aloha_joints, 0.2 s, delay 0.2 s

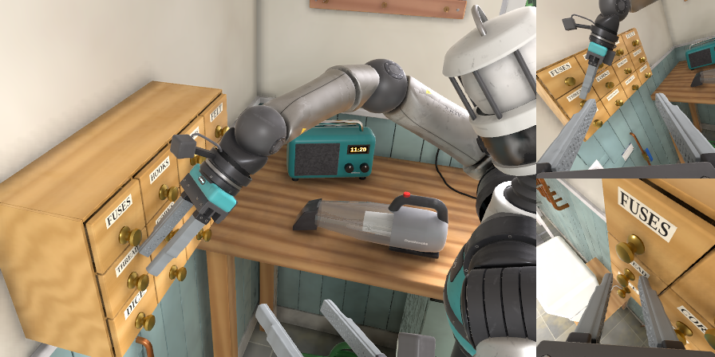R joints 121 -8 -102 69 -78 45 32, 469 270 341, 45 58 -68, 78 -62 -1, 34. L joints -25 35 81 136 127 -76 135, 243 291 355, 77 -63 -7, -62 -72 -31, 80. Torso joints 312. Camera 110 672 782, 36 -78 -52, -91 -42 1
[-0.439, 0.605, 1.418, 2.381, 2.212, -1.324, 2.353, 1.00, 2.106, -0.137, -1.773, 1.209, -1.358, 0.779, 0.552, 0.42, 0.312]

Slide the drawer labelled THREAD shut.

[-0.439, 0.604, 1.419, 2.382, 2.213, -1.324, 2.354, 1.00, 2.123, -0.125, -1.781, 1.251, -1.375, 0.766, 0.591, 0.43, 0.312]
